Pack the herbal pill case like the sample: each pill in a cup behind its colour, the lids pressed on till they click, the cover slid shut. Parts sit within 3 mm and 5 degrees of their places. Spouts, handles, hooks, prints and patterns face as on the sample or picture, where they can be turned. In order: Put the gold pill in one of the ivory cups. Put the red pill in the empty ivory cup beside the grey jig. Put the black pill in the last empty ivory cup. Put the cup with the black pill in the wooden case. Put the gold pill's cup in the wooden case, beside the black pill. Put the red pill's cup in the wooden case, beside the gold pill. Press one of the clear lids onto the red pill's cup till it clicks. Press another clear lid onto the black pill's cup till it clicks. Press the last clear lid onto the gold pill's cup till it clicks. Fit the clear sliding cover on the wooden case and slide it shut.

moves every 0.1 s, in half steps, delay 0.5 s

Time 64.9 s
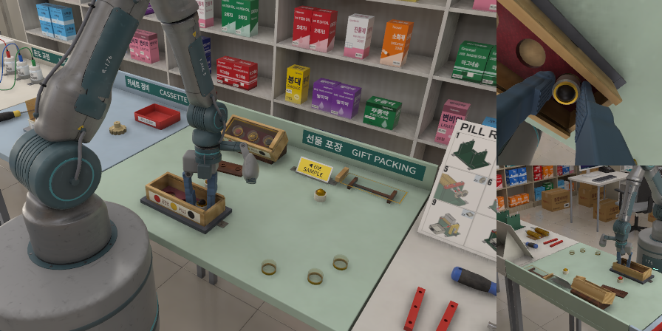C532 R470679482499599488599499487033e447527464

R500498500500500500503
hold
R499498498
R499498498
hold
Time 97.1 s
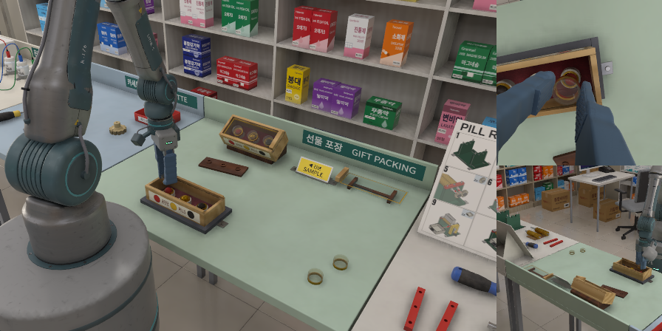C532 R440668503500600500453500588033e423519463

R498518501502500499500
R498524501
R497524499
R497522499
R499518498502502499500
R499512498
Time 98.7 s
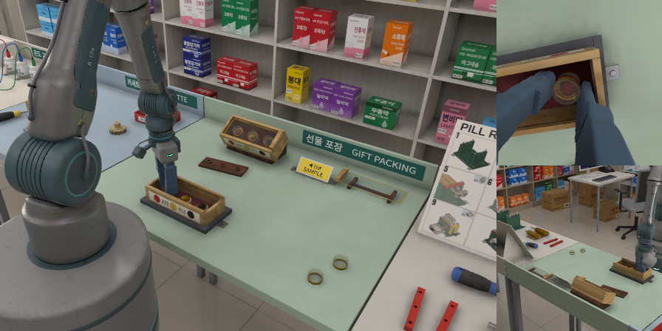C532 R440677504501600500453500589033e427524472

R497498499503500501507
R498498501
R497498499500500500500
hold
hold
hold
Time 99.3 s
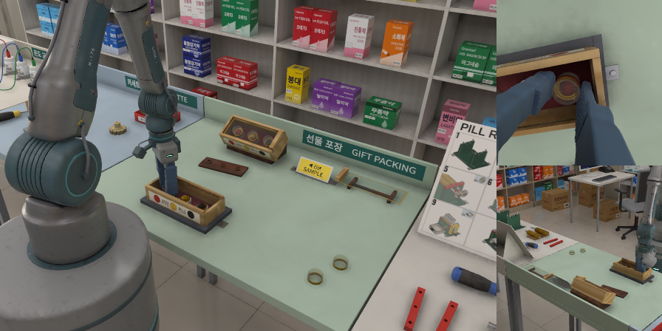C532 R440677504500600501453500588033e427524471

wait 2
R500482500
R502464499500500500503
R511444491
R525434482500502500500
R545444474500506500500
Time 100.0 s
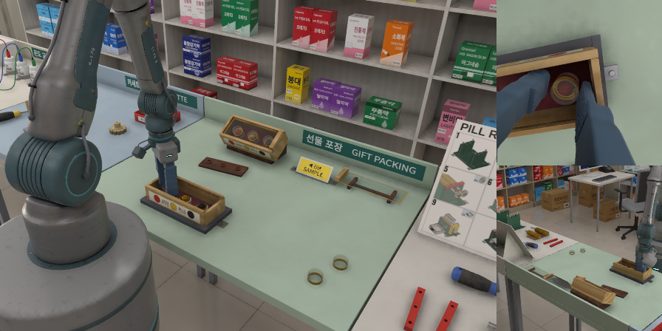C532 R439677504500600501453499588040e426524471

R563462464500510500500
R577476456500516500500
R586482452500522500500
R590488447499528498500
R592492447499530498500
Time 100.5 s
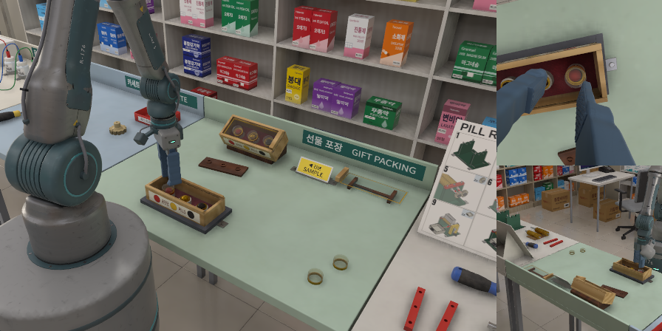C532 R443665502500600501454499589043e424518461

R592496445497530499500
R594498446497530499500
R594500446499530498500
R592498445499530498500
R592498445497530497500
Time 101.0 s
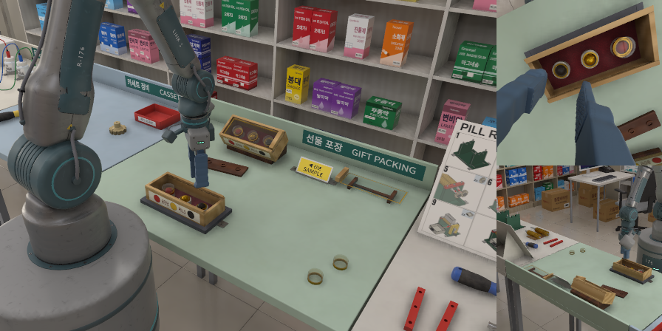C532 R466660490500600502473498596043e430516450

R592500447497530497500
R593500448499530498500
R594500446499530498500
R592500445499530498500
R592500447497530499500
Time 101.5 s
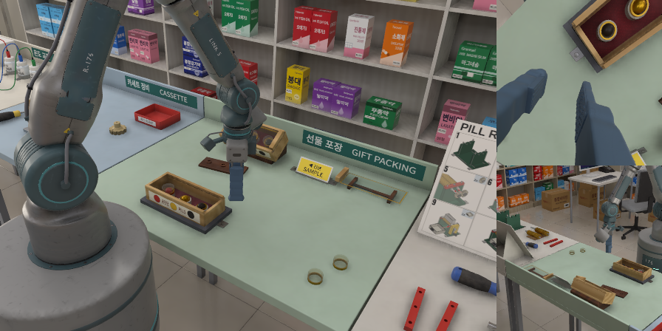C532 R491659475499600501501499600043e442518445

R592502447497530499500
R590506447499530498500
R585512450498528496500
R580516454498524496500
R572522460499520498500
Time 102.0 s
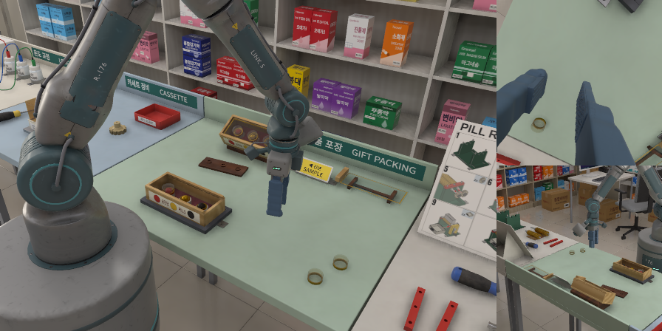C532 R517659461499600501529499596043e456524440

R563528464499516498500
R554540468499512498500
R542548475499508498500
R524546485499504498500
R508536492
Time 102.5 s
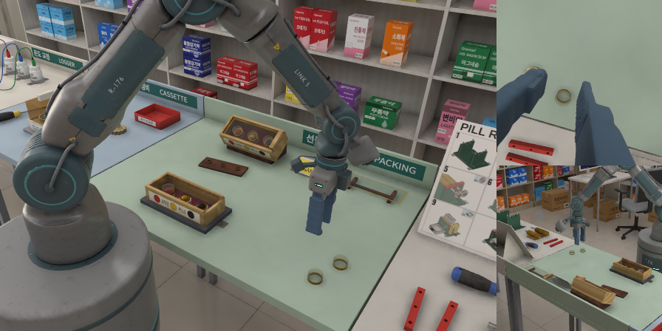C532 R541663448500600501552500585043e471533434

R501518497
hold
hold
hold
hold
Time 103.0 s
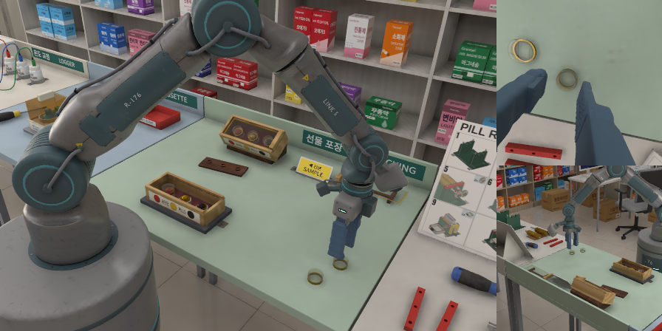C532 R553674441499600500559500581043e483545432

hold
R496496500
hold
R496496502
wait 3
R498506496
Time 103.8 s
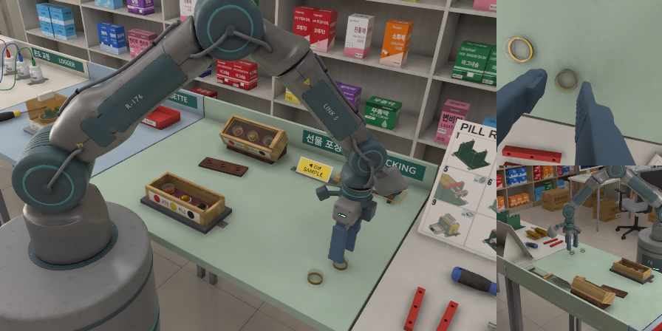C532 R553676441500600500559500581043e484546432

R498516496
R498524496
R499526498
R497524499
R497516499
R494508496
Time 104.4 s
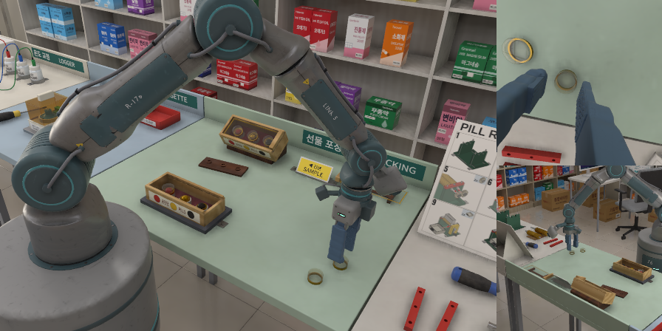C532 R553676442500600500559500581043e485546432

hold
hold
R497496499
R497498499500500500483
hold
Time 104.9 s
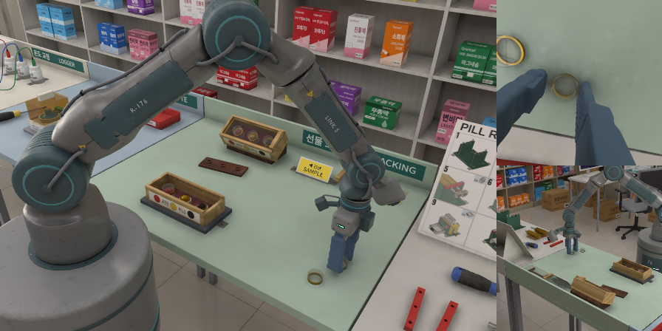C532 R553683441500600500559500581043e488550432

R497496499
hold
hold
hold
hold
R497498499500500500504
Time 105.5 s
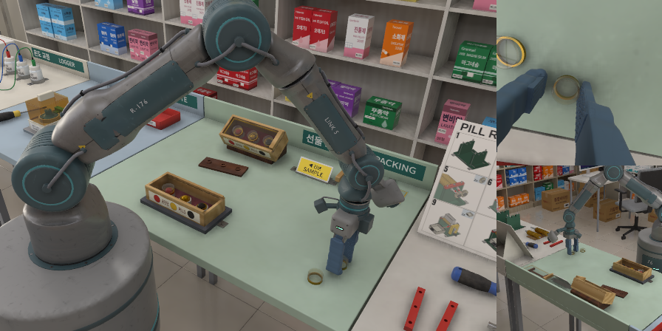C532 R553684441500600500559500581040e488550432

hold
hold
hold
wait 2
R496480500
R493460503500502500500
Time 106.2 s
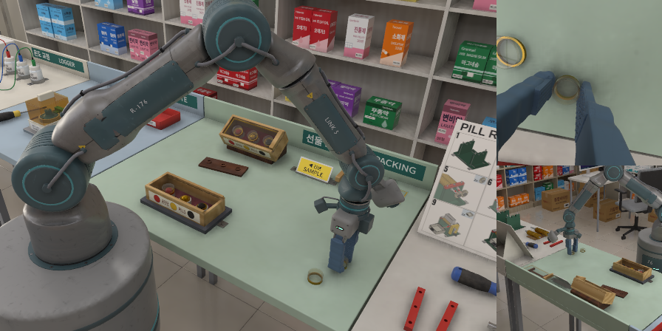C532 R553684441500600500559500581033e488550432

R476442510500508500500
R457436521500514500500
R438444529500520500500
R428458536500528500500
R418472542500534500500
R412480543499536503500
R408486545499536503500
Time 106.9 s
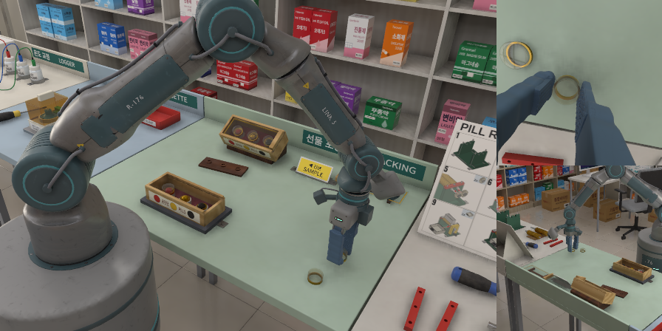C532 R551677442500600500561500579033e484545432

R408490545501538502500
R408494545500538500500
R408496545501538502500
R409498546501536502500
R409498546501536502500
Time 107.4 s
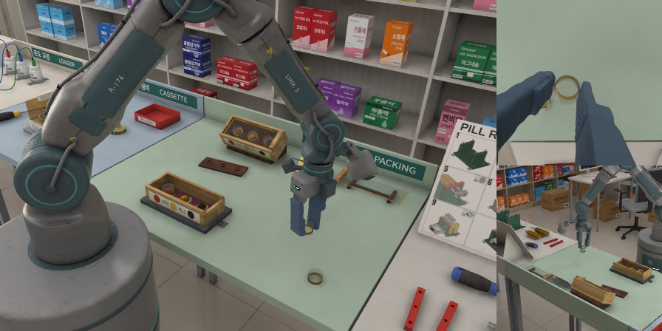C532 R531667452501600500580500560033e469532436

R409498546500538500500
R408498545500538500500
R410498544501536502500
R416500543501532502500
R421502539501524502500
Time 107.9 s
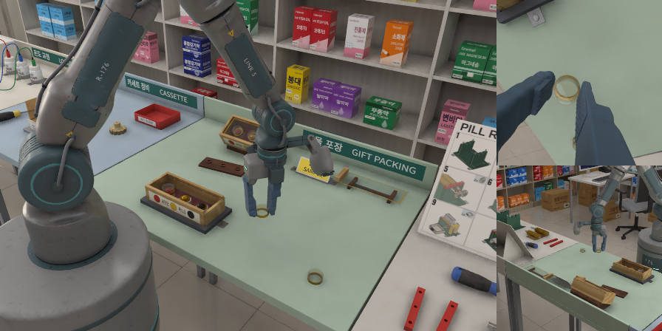C532 R506666464500600500596500528033e456524442

R428502536501516502500
R442506527501508502500
R460508519501504502500
R482504510
R495500502
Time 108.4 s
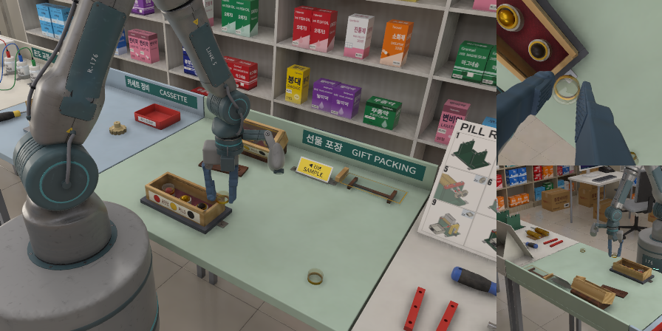C532 R482666476501600499600499494033e444520448

hold
hold
hold
hold
R500506496
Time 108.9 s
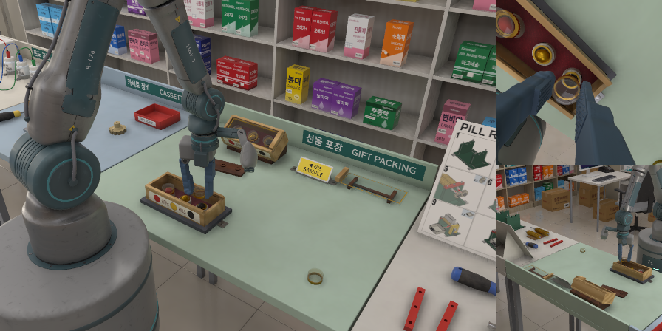C532 R469668483500600499599500486033e438519453

R502516495502500499500
R502524495
R503528497501500497500
R499526498
R497518499
R497512497
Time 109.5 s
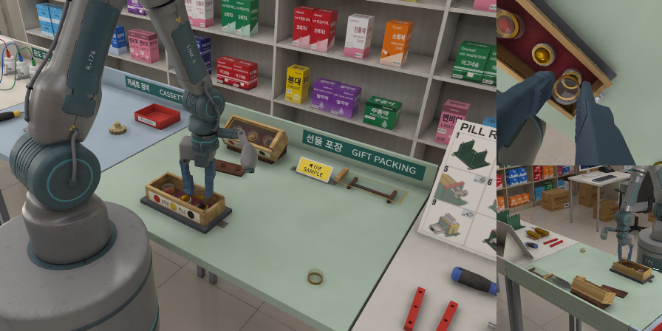C532 R470669483500600499599500486033e439520453

R498508496
R499508498
R498510501
R497512499
R497516499
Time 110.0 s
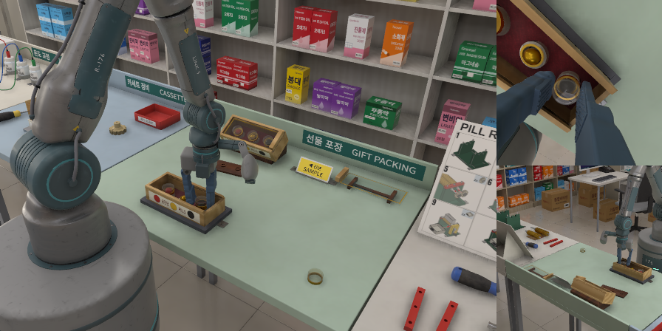C532 R470675482501600500599499486033e444523457

hold
hold
R497514499
hold
R497512499
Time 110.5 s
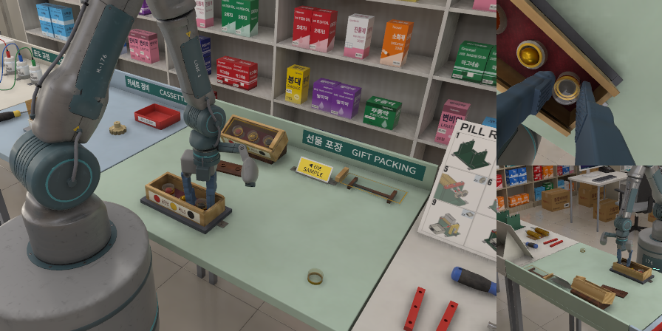C532 R470677482500600501599500486033e446524458

R497504499
R497498499501500497510
R499496498502500499505
R498498496500500500500
hold
hold
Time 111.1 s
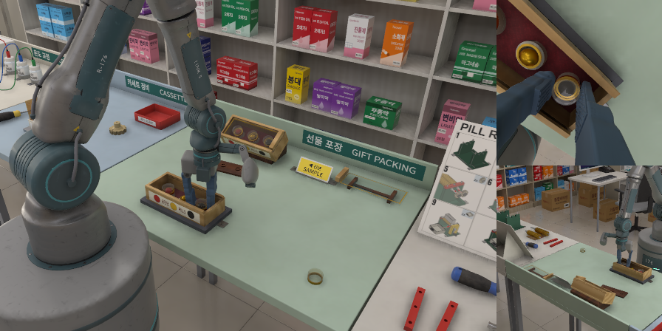C532 R470678482500600500599500486033e446525459

hold
R500480500
R499464498
R504458494
R513462485500500500504
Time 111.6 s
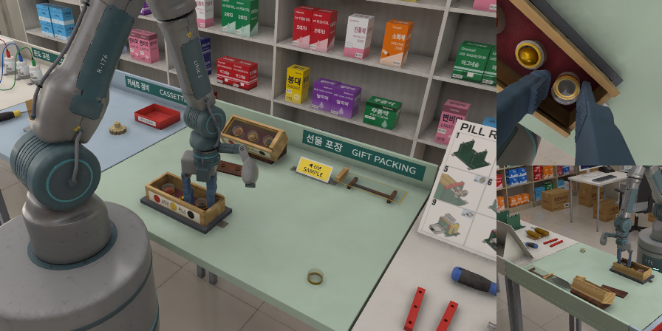C532 R470678482500600501599500486038e446525458

R535472470
R555480452
R571486438
R578490433
R579494431499502498500
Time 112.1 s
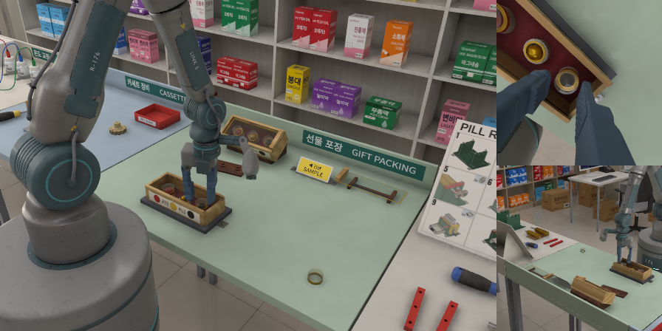C532 R471671481501600501599499486038e442521454

R581496430
R581498430497502499500
R581500430
R581500430499502498500
R580500428499502498500
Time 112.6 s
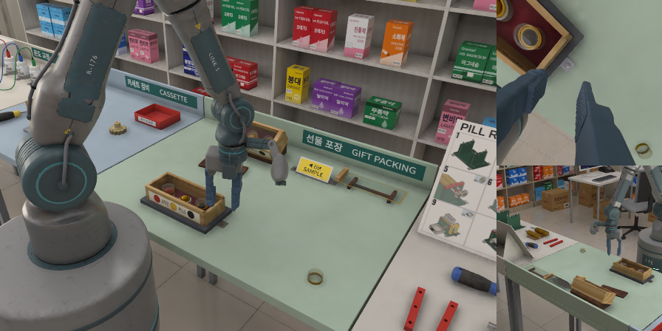C532 R489667467500600501599500486042e446520444

R580502428
R580504432497502499500
R573508437
R565512443499502498500
R558518448
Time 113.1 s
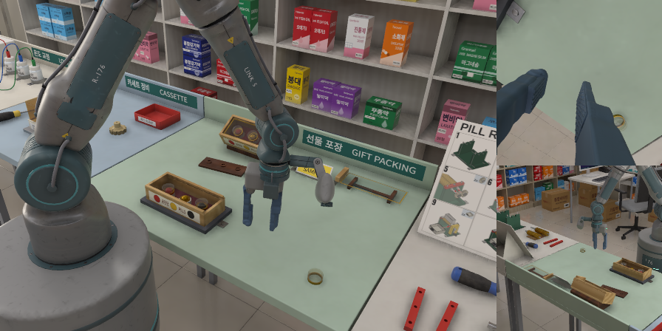C532 R512667448500600501599501484042e458524435

R552524453
R535528470
R517528484
R504516494
hold
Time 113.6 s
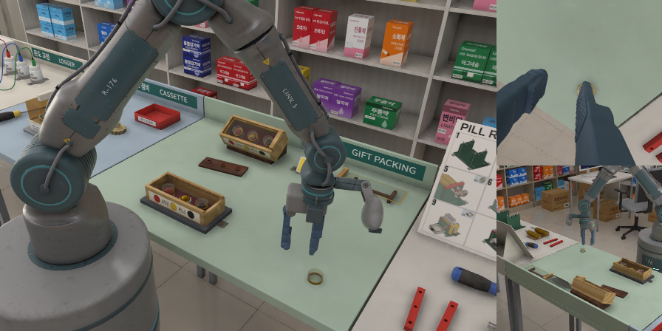C532 R532669431499600501598501483042e470531426

hold
hold
R499506498
R499516498
R499524498
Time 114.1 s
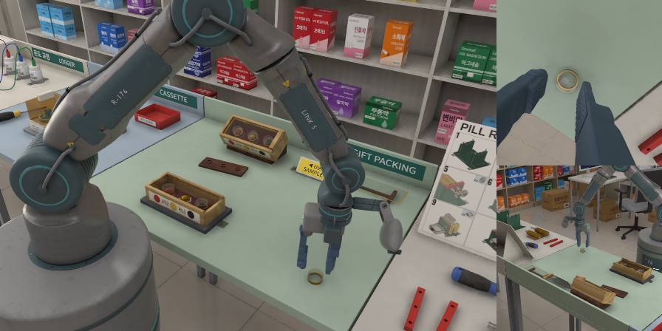C532 R539676425500600500598500482042e478538423

R499526498
R497524499
R496518500
R494508501
R493500499
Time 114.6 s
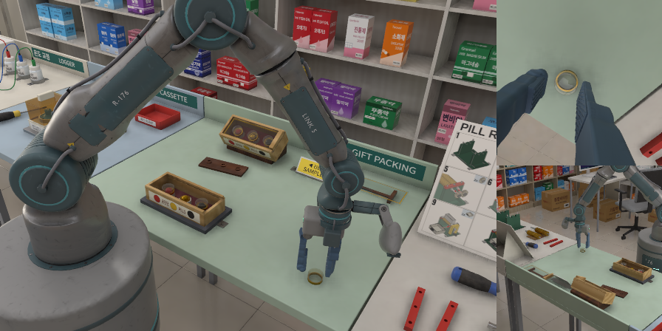C532 R539678425500600500598500482042e479539423

hold
R496498500
R498498501500502500484
hold
hold
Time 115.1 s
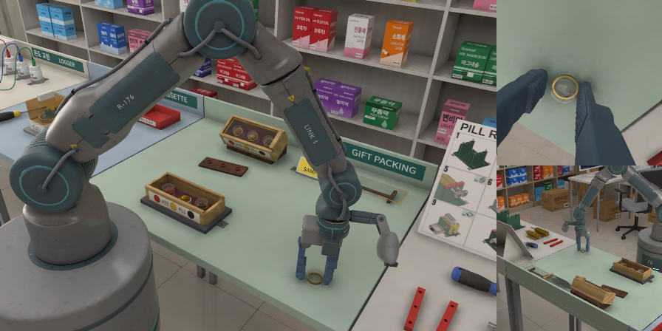C532 R539684425500600500598500482042e482543423

hold
hold
hold
R496480500
R491464504
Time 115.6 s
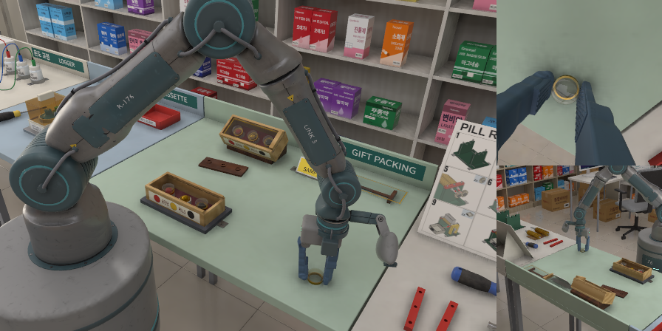C532 R539684425500600500598500482033e482543423

R473450518
R454448535
R440456548500502500500
R432468554500504500500
R423478560500506500500
R417484565501506502500
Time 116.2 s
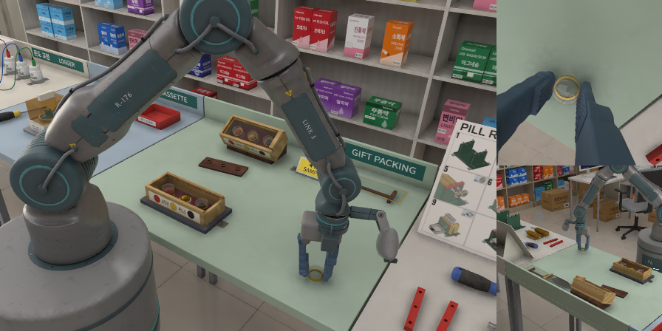C532 R538680425500600500598500482033e480540423

R414488568501506502500
R414492568501506502500
R414494568501506502500
R414496568501506502500
R414496568501506502500
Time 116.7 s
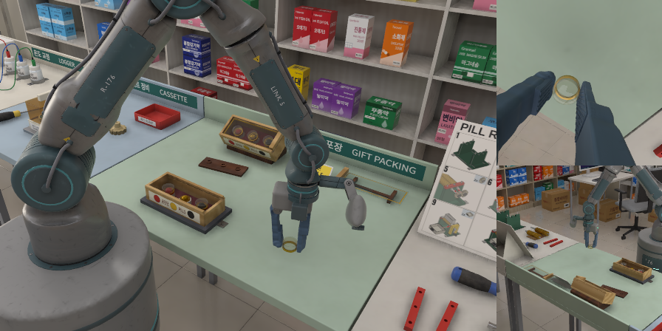C532 R522670438501600500598499479033e466529430

R414496568
R414496568503504501500
R415496570503506501500
R415498570501506502500
R415498570501506502500
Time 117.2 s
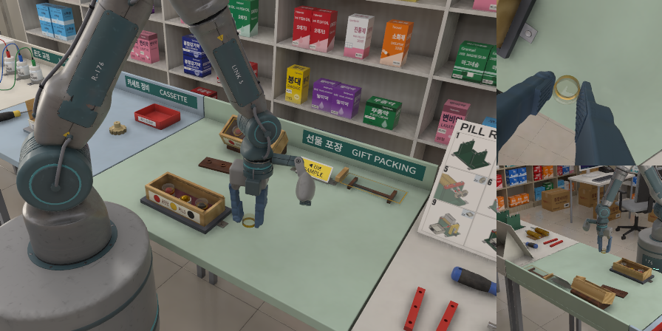C532 R499669457501600499596499473033e454522440

R416496567
R422496560503504501500
R442498547
R463498531
R482498514
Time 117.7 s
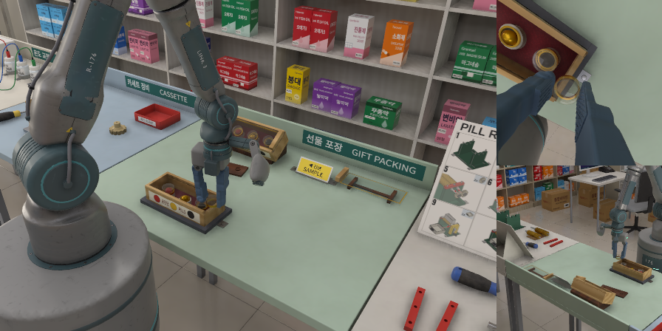C532 R476668475501600499595499468033e442519449

R493498503501500502500
hold
hold
R500498500
hold
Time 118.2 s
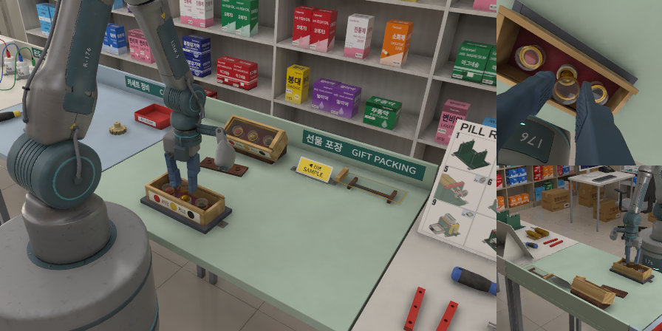C532 R458668489501600500594499465033e433519456

R502498499
hold
hold
hold
R499508498
R499516498
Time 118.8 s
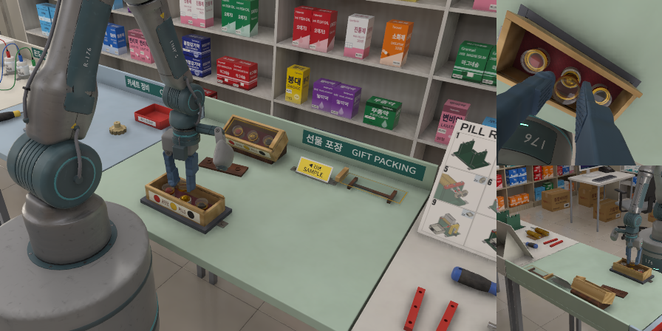C532 R458668490500600500594500465033e432519456

R498524496
R498526496502500499500
R499524498
R499518498
R499512498
R499508498
